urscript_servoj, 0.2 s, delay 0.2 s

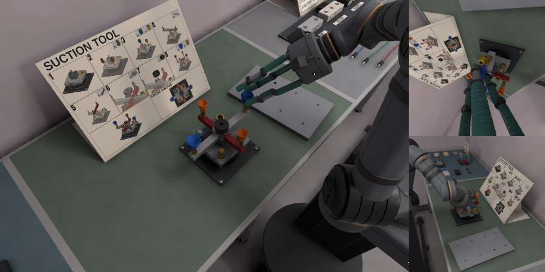R joints 29 113 10 117 27 85 -56, 120 -412 164, 52 -53 -66, -45 48 -75, 36. Torso joints 675. Camera 550 -136 675, -41 -41 -82, -71 70 0
servoj([0.5146, 1.9757, 0.1690, 2.0345, 0.4710, 1.4808, -0.9794])
rq_move(184)
set_torso([0.675])

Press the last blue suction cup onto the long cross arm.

servoj([0.5116, 1.9717, 0.1780, 2.0418, 0.4824, 1.4601, -0.9809])
rq_move(253)
